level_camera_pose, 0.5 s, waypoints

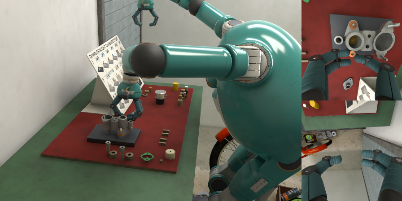R -23 312 1790, -1 100 0, -98 -1 17, 42, tips 0 -30 129, 12 29 130, -12 29 130. L -83 536 1091, -12 99 -5, -97 -11 19, 7, tips 0 14 130, 12 -12 131, -12 -9 130. Base. Camera 610, 1 39 92, 100 -2 0
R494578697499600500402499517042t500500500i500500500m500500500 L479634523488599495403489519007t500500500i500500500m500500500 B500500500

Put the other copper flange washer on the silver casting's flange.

R494578697500600499402500518041m500501500 L479635522490599497402491520000t500497499i500504498 B499500500
